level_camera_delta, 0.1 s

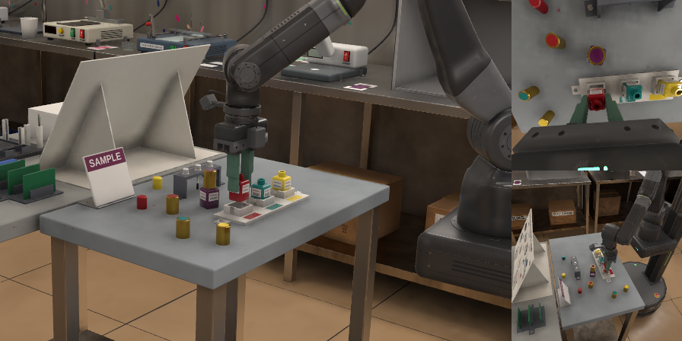R -12 462 1557, 0 100 0, 57 0 82, 30. Base. Camera 1330, 1 27 96, 100 -4 0

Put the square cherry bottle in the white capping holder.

R500504500500500500470
